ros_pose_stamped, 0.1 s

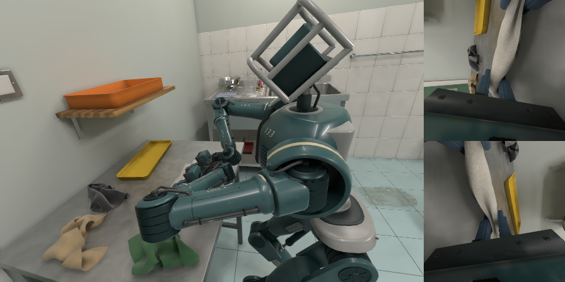R 451 -50 859, 91 -1 -42, 42 -1 91, 16. L 453 69 860, 91 0 -41, -41 1 -91, 18. Base. Camera 121 606 1330, 28 -86 -42, -96 -26 -10
right_pose: {position: {x: 0.4511, y: -0.0499, z: 0.8592}, orientation: {x: 0.599, y: 0.591, z: 0.381, w: 0.383}}
right_gripper: {position: 0.0158}
left_pose: {position: {x: 0.4533, y: 0.0695, z: 0.8603}, orientation: {x: -0.591, y: 0.598, z: -0.382, w: 0.384}}
left_gripper: {position: 0.0183}
base: {forward: 0.0000, left: 0.0000, turn_left: 0.000}

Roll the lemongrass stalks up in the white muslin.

right_pose: {position: {x: 0.4524, y: -0.0500, z: 0.8627}, orientation: {x: 0.608, y: 0.598, z: 0.369, w: 0.369}}
right_gripper: {position: 0.0122}
left_pose: {position: {x: 0.4546, y: 0.0695, z: 0.8639}, orientation: {x: -0.602, y: 0.607, z: -0.368, w: 0.366}}
left_gripper: {position: 0.0148}
base: {forward: 0.0001, left: 0.0001, turn_left: 0.000}
